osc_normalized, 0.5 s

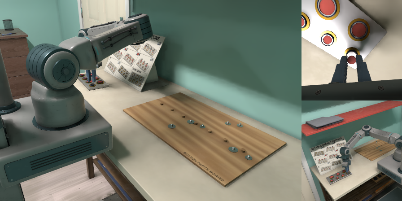R 333 458 48, 0 0 -100, 62 -79 0, 17. Base. Camera -82 -683 484, 52 74 -43, 83 -56 2

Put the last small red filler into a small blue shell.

[-0.004, 0.002, -0.042, 0.000, 0.000, 0.000, 0.75, 0.000, 0.000, 0.000]
